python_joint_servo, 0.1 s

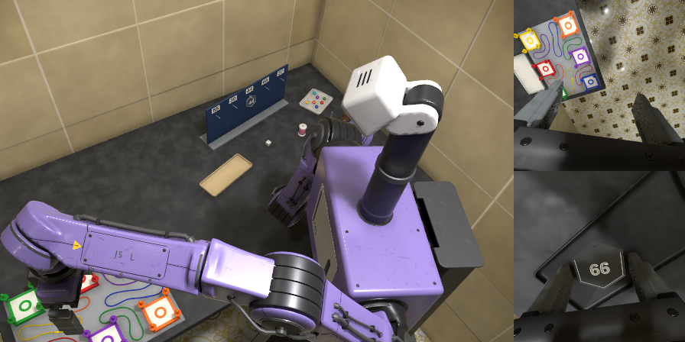R joints 20 -4 -48 119 -147 -129 83, -84 -483 800, 0 1 -100, 11 -99 -1, 75. L joints 146 -4 15 57 29 -109 49, 581 141 1284, 0 0 -100, 0 100 0, 94. Torso joints 828. Base. Camera 344 472 2049, -8 -61 -78, -100 6 6
right.servo_j([0.354, -0.065, -0.831, 2.084, -2.562, -2.247, 1.453])
right.gripper.move(0.075)
left.servo_j([2.548, -0.061, 0.257, 0.993, 0.514, -1.894, 0.856])
left.gripper.move(0.094)
torso.move(0.828)
base.move(0.000, 0.000, 0.000)

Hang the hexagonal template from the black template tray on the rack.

right.servo_j([0.349, -0.073, -0.832, 2.076, -2.564, -2.230, 1.449])
